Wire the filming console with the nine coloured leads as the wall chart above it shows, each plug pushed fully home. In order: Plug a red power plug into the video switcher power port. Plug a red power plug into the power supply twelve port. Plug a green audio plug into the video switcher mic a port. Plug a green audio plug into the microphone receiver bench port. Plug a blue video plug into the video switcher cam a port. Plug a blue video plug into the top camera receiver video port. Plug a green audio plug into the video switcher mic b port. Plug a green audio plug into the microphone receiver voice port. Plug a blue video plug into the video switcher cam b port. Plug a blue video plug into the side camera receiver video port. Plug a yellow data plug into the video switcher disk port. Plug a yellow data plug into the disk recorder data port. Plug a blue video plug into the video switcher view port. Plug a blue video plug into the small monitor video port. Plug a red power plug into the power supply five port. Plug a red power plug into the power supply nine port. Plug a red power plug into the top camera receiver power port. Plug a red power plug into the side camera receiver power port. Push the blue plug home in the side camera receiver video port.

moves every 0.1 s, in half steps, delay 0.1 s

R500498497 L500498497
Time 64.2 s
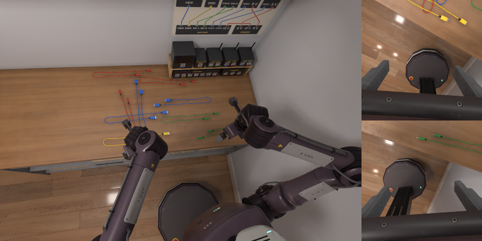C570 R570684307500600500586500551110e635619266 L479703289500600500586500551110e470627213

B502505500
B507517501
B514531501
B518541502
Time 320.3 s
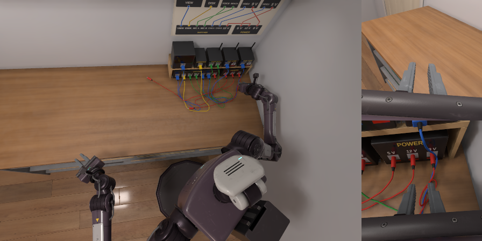C570 R626764413492571570599499512020e642734290 L402739286428542555560500580021e454703167

R414500440498490501500
R421500458500476500500
R430502469500466500500
R440502476498464501500
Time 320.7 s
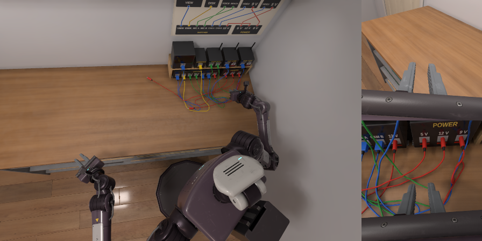C570 R608764401484571568597499524020e640735284 L402739286428542555560500580021e454703167

R444500478500462503500
R447498478501462502500
R446498477500462500500
R446500477500462500500
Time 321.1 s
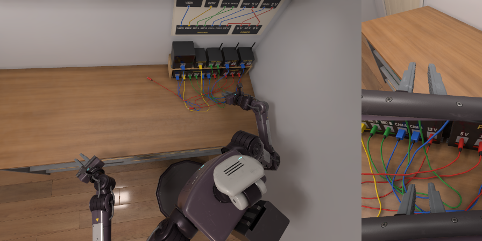C570 R596764396465571561587500550020e642734286 L402739286428542555561500580021e454703167

R449500477500462500500
R447500475500462500500
R447498475500462503500
R449498477500462503500
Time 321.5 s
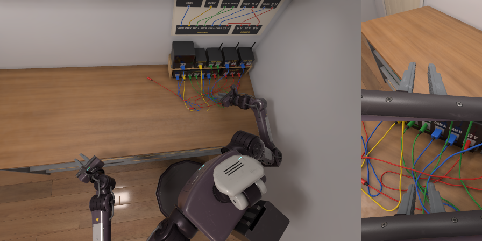C570 R584764391449571548568500573020e644732291 L402739286428542555561500580021e454703167

R447500475500462500500
R449500474500462500500
R450498473500462500500
R450498476501462502500
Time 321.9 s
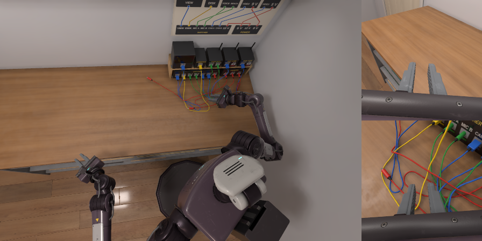C570 R572764386437571531545500590020e646730300 L402739286428542555561500580021e454703167

R450500476501462502500e514472553
R452500475500462500500e522456557
R453504473500462500500e512462560
R452508475500464500500
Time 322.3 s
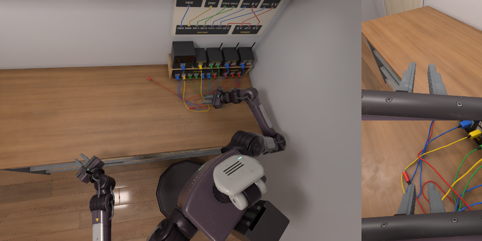C570 R561765380431571512517500599020e648723312 L402739286428542555561500580021e454703167

R454512478500466500500
R462516481501468502500
R473522486501474502500
R484528490500484500500
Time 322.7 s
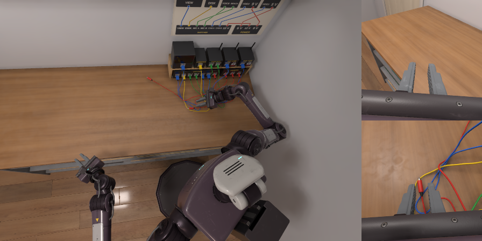C570 R552768376429571494491499600020e646720323 L402739286428542555561500580021e454703167

R493522495500492500500
R500510497
hold
R500498497
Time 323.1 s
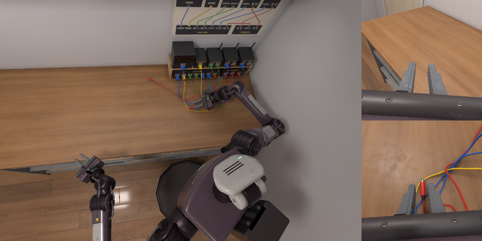C570 R550772375430571490486500599020e646719324 L402739286428542555561500580021e454703167

hold
R494508499
R486524498500502500500
R483532498500504500500
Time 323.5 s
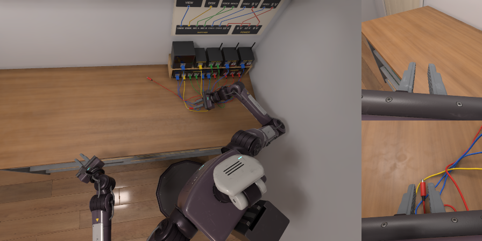C570 R549774375430571490486499599020e645720325 L402739286428542555561500580021e454703167

R489530499
R496522498500502500500
R500516497
R502508499
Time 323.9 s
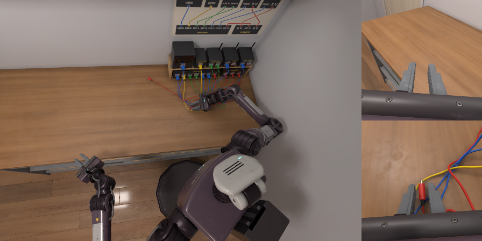C570 R547780375430571492488500599020e644722325 L402739286428542555561500580021e454703167

hold
hold
R500498497500500500480
hold
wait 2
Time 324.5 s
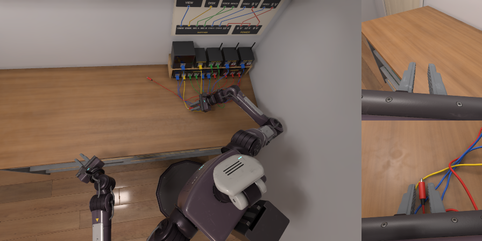C570 R547781375430571492488500599020e644722325 L402739286428542555561500580021e454703167

hold
hold
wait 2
R502492496
R504488489
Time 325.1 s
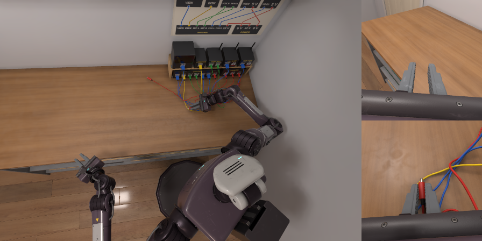C570 R547781375430571492488500599010e644722325 L402739286428542555561500580021e454703167

R503494482
R504502476
R503504485
R501508494500500500510
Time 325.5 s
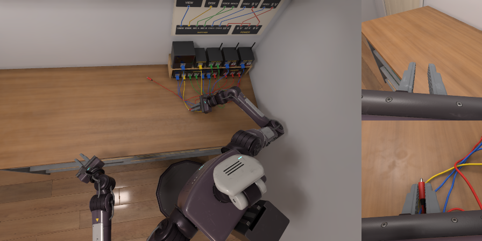C570 R548780371430571492488500599010e645722322 L402739286428542555561500580021e454703167

hold
hold
hold
hold
